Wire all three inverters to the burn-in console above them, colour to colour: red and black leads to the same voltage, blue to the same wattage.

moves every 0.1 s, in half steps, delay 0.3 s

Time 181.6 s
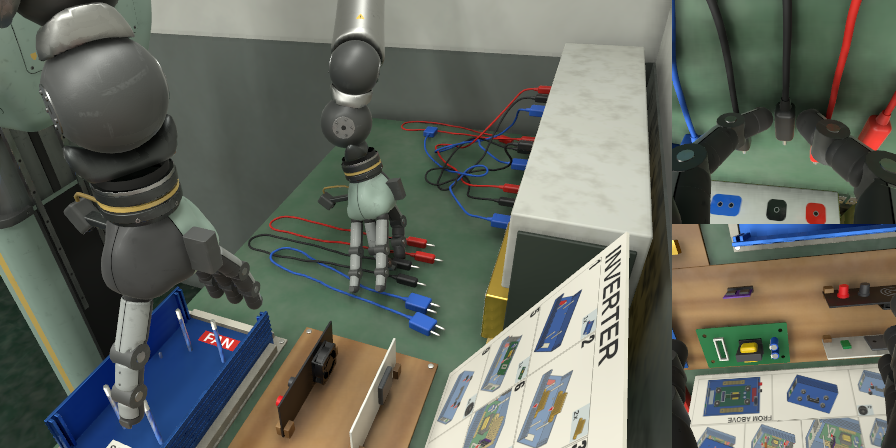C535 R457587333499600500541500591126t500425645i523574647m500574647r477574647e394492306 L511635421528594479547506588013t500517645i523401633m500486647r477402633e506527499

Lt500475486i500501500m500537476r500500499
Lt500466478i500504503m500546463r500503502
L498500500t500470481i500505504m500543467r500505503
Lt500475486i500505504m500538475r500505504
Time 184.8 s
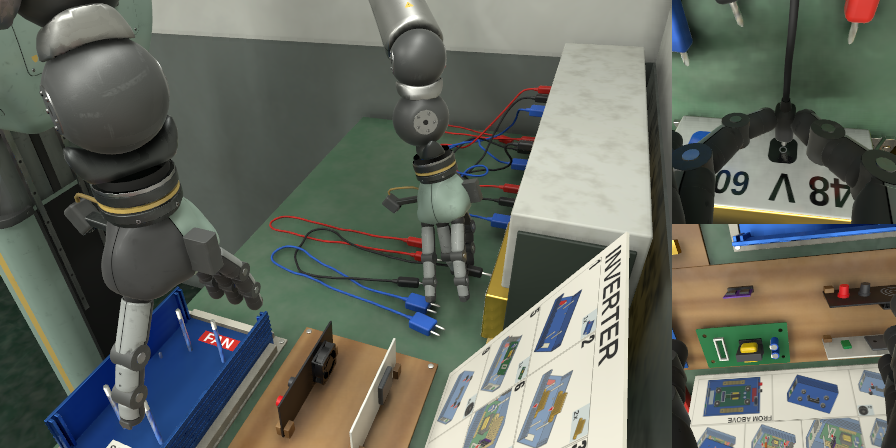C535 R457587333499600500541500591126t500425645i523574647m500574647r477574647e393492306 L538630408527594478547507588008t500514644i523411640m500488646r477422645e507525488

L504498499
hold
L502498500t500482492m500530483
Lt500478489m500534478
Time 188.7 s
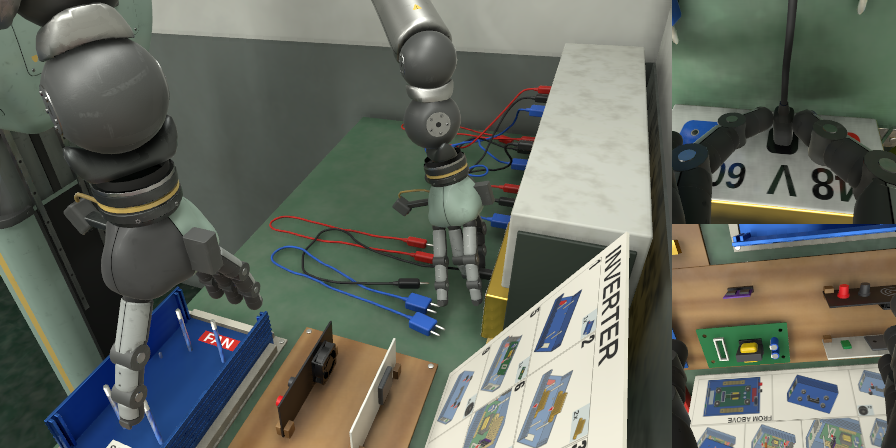C535 R457587333499600500541500591126t500425645i523574647m500574647r477574647e393492306 L541630407528594478547507588013t500515643i523411640m500485647r477422645e506526487

Lt500503501i500489492m500498500r500483489
L495484505r500487491
L485462508i500492493r500491493
L465458525
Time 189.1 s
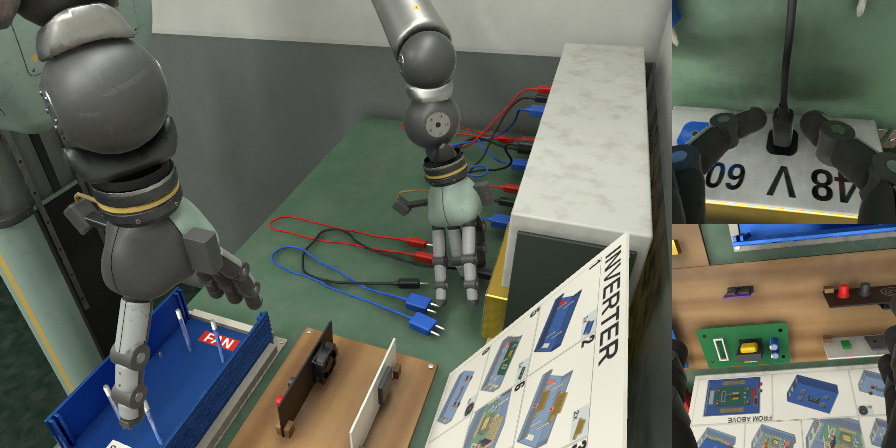C535 R457587333499600500541500591126t500425645i523574647m500574647r477574647e393492306 L541630407528594478547507588023t500521644i523409639m500480646r477407637e506526487

L442472547i500496497
L432488558i500496497r500498498e500488555
L432502560e499496551
L443506553i500496497e498500543
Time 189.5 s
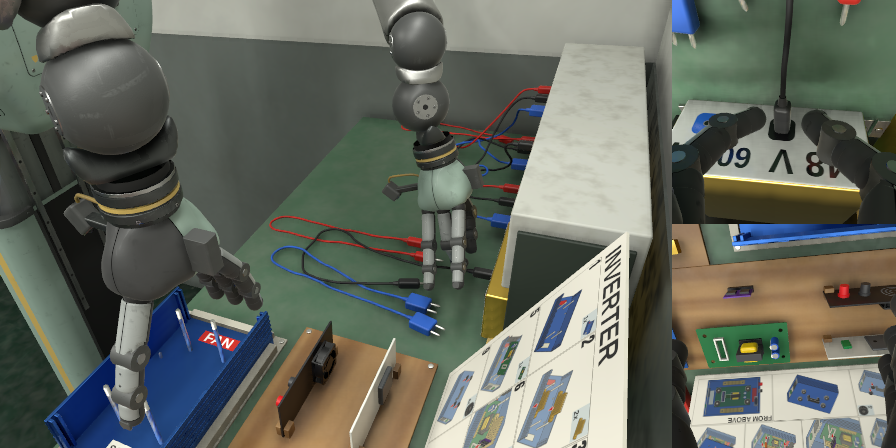C535 R457587332499600500541500591126t500425645i523574647m500574647r477574647e393492306 L533623412528594478547507588023t500521645i523404635m500480646r477399631e507522494

L457506541i500496496r500497497
L473504524
Li500496496
L496500503i500497498
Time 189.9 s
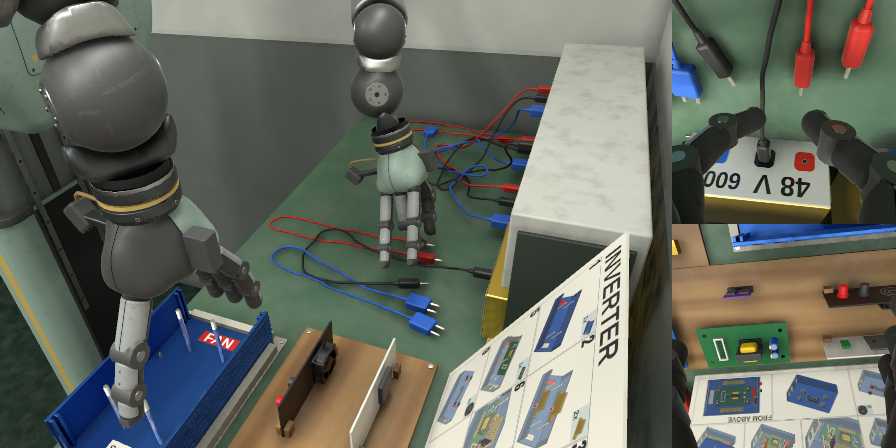C535 R457587333499600500541500591126t500425645i523574647m500574647r477574647e393492306 L521624423528593478547507588023t500521645i523401632m500480646r477400631e506521505

hold
Li500496497
L500508502i500498498
L502524502
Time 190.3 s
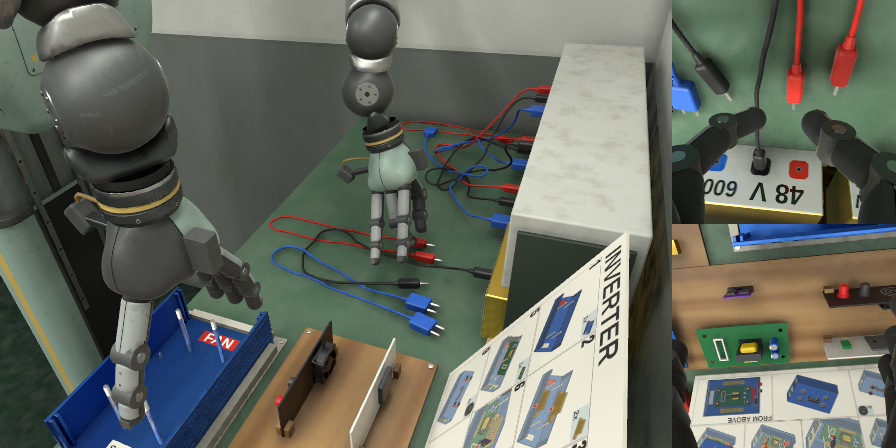C535 R457587333499600500541500591126t500425645i523574647m500574647r477574647e393492306 L520625424528594478546507588023t500521645i523399631m500480646r477399631e506521506

L502534502
L503538504i500498498
L501534504i500497497
L498526502
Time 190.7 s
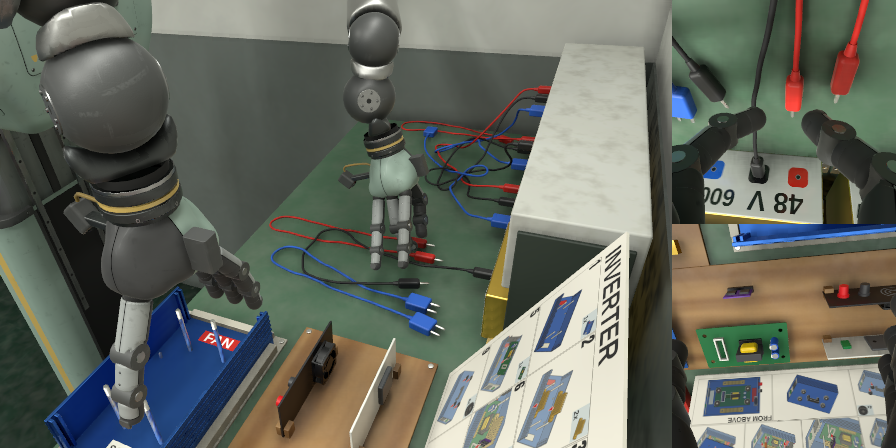C535 R457587333499600500541500591126t500425645i523574647m500574647r477574647e393492306 L520629424528594479546507588023t500521645i523400631m500480646r477399631e506524505

L498514500500500500500
hold
hold
Li500498498r500498498
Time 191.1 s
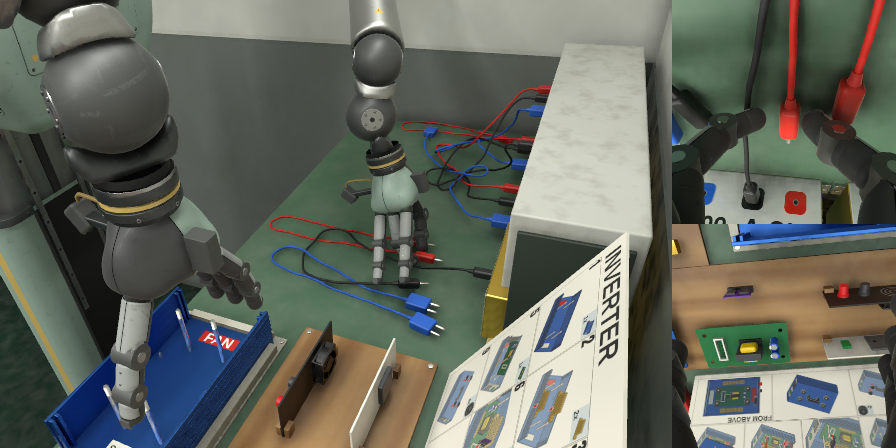C535 R457587333499600500541500591126t500425645i523574647m500574647r477574647e393492306 L521635424528594479546506588023t500521645i523400631m500480646r477399631e506528504

Lt500497500m500503500
Lt500496500m500504500
Lt500496500m500504500
Lt500496500m500504500
Lt500496500m500504500
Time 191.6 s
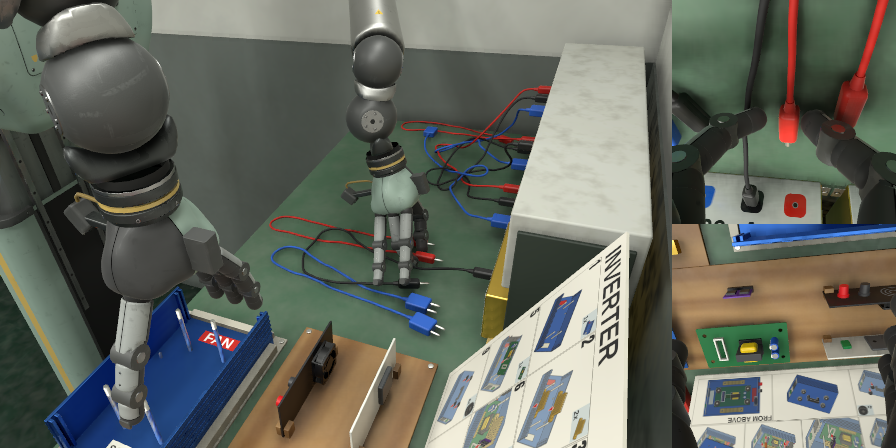C535 R457587333499600500541500591126t500425645i523574647m500574647r477574647e393492306 L521635424528594479546506588020t500519645i523400632m500482646r477400632e506528504

Lt500496500m500504500
Lt500495500m500504500
Lt500493497m500510496r500498498
Lt500480491i500500499m500530484r500501500
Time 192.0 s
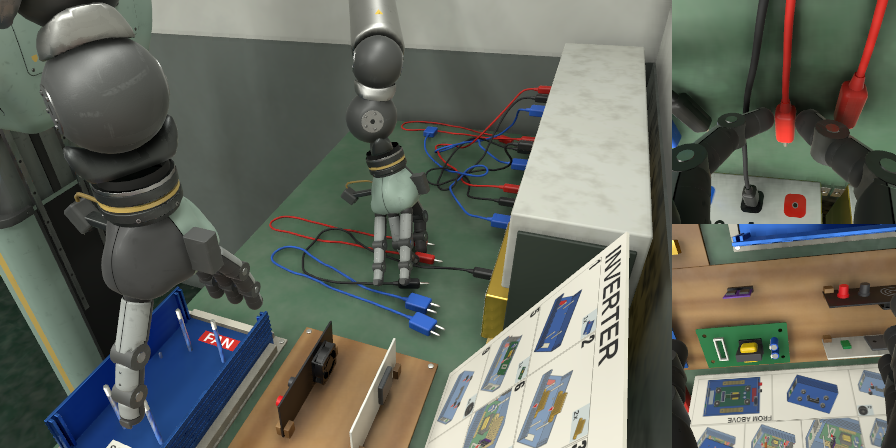C535 R457587333499600500541500591126t500425645i523574647m500574647r477574647e393492306 L521635424528594479546506588013t500516645i523401632m500486646r477400632e506528504

Lt500470483i500503503m500543470r500504503
Lt500476488i500507505m500535479r500507505
Lt500482492i500508506m500526486r500506505
Lt500484493m500524488
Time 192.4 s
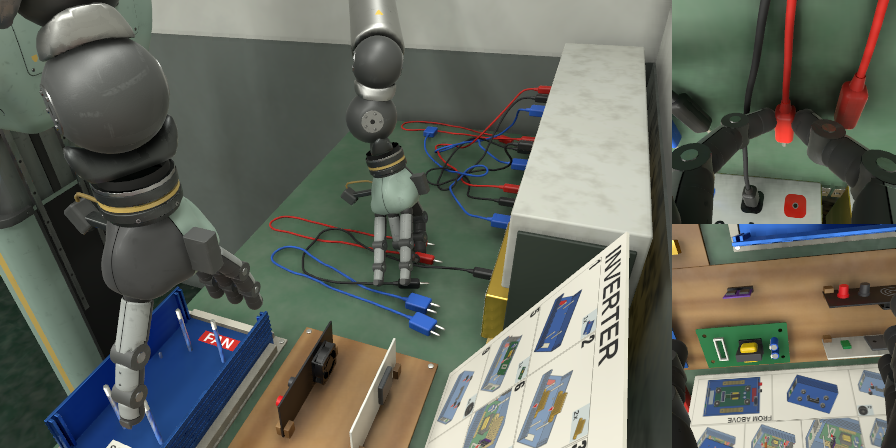C535 R457587333499600500541500591126t500425645i523574647m500574647r477574647e393492306 L521635424527594479547506588008t500514644i523403634m500489646r477404635e506528504

Li500507504r500501500
L498498502i500502501
Li500501501r500502501
L498486502i500504502r500505503
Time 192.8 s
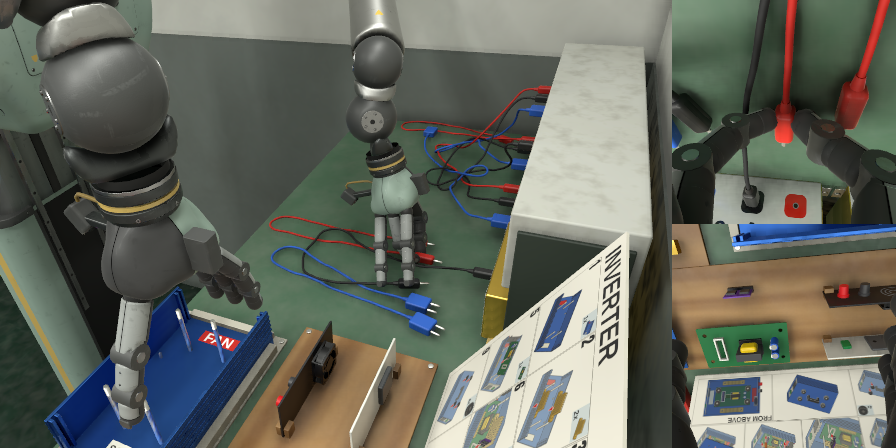C535 R457587333499600500541500591126t500425645i523574647m500574647r477574647e393492306 L521635424527594479547506588008t500514644i523411640m500488646r477411640e506528504

L496470503i500504502r500506503
L510456501i500502501e503472504
L532450499500502500500i500503501r500503502e502464502
L554466496r500504502
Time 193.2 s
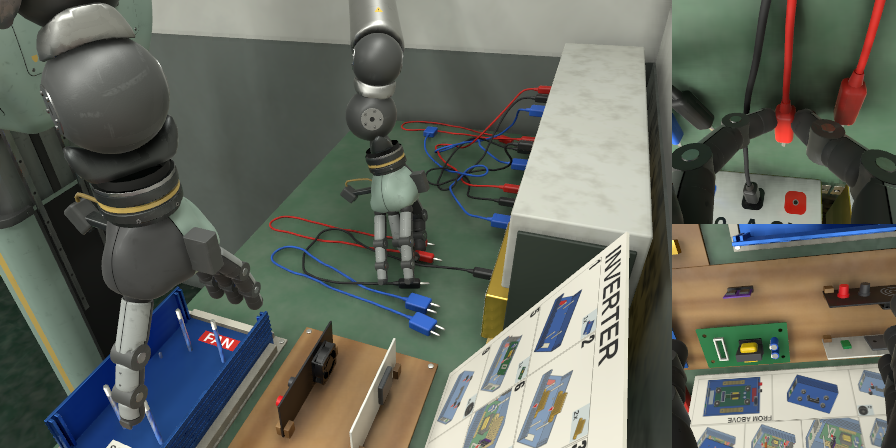C535 R457587333499600500541500591126t500425645i523574647m500574647r477574647e393492306 L520632424527594479547506588008t500514645i523416642m500488646r477416642e506526505

L569492490
L563514489i500504502r500501500
L547520489i500504502r500501500
L521516491t500482492m500527486r500501500
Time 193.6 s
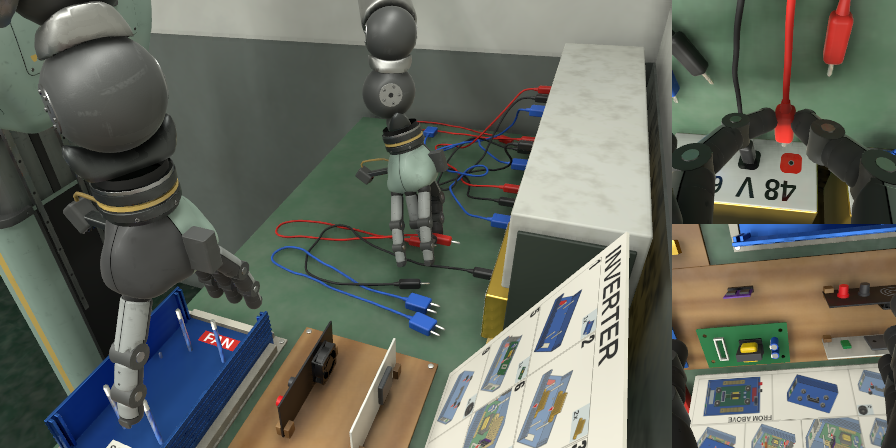C535 R457587333499600500541500591126t500425645i523574647m500574647r477574647e393492306 L531626423527594479547506588008t500514645i523419643m500488646r477420645e506522504

L508506497t500484493m500524488
hold
hold
hold
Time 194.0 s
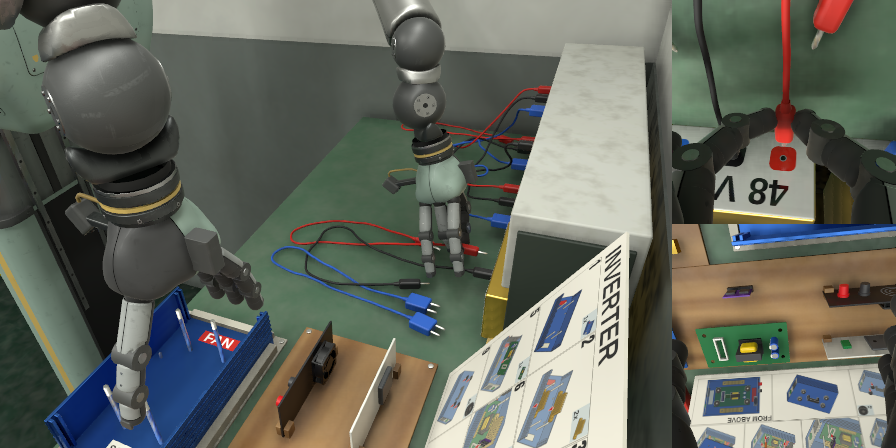C535 R457587333499600500541500591126t500425645i523574647m500574647r477574647e393492306 L538630421527594479547506588008t500514644i523422645m500488646r477422645e506524501

L509500493
L520500487500498500500
L520498487500496500500
L513498494
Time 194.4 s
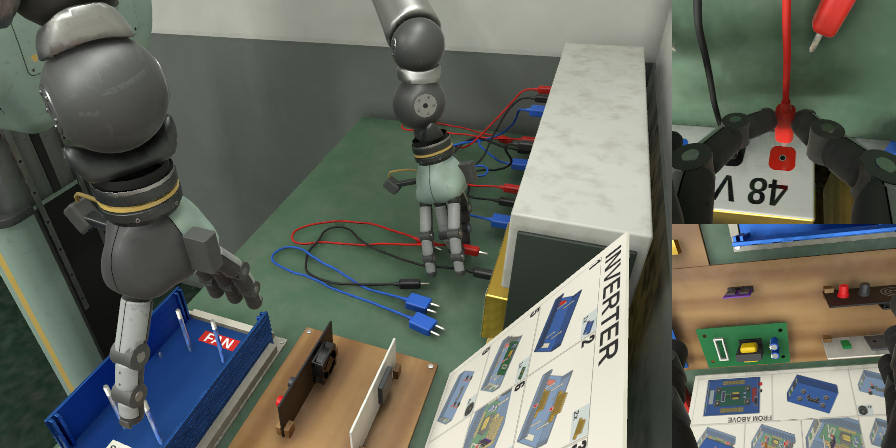C535 R457587333499600500541500591126t500425645i523574647m500574647r477574647e393492306 L539630421527594478547506588008t500514645i523422645m500488646r477422645e506525500

L510498497
L508498499
L506498499
L504498499
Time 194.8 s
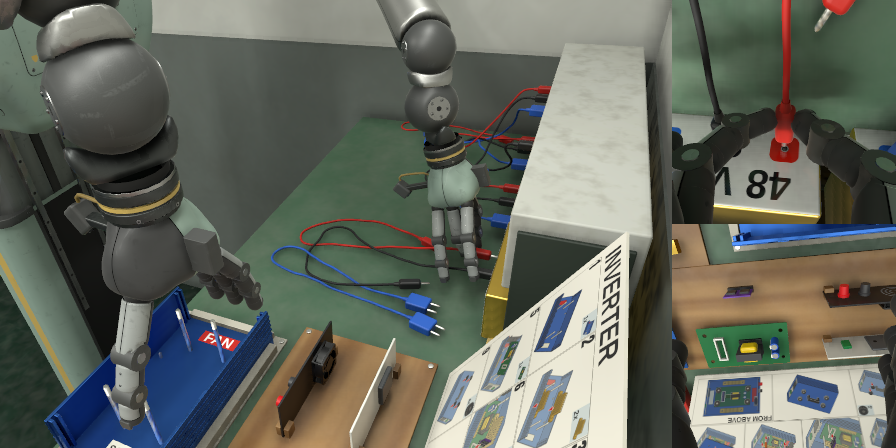C535 R457587333499600500541500591126t500425645i523574647m500574647r477574647e393492306 L543630419527594479546506589008t500514645i523422645m500488646r477422645e506525498

Lt500482492m500527486
Lt500479490m500531482
Lt500476487m500535478
Lt500473484m500539473
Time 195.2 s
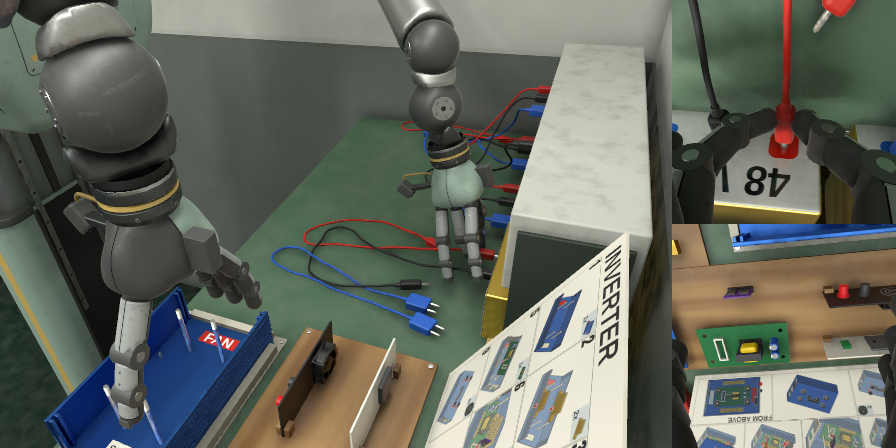C535 R457587333499600500541500591126t500425645i523574647m500574647r477574647e393492306 L543630418527594479546506589008t500514644i523422645m500488646r477422645e506525497

L502500500t500469480m500544466
L510500497t500468480m500546464
L517500493
L523500491
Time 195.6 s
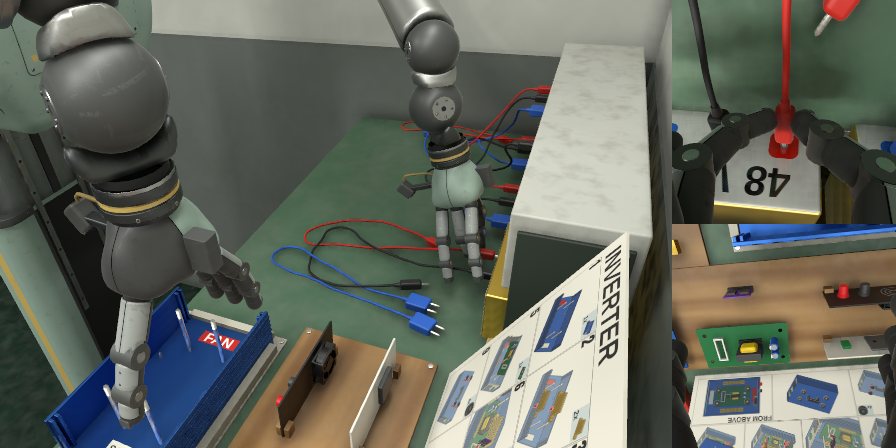C535 R457587333499600500541500591126t500425645i523574647m500574647r477574647e393492306 L544630418527594479546506589007t500513644i523422645m500488646r477422645e506525497

L527500490
L525498490
hold
hold
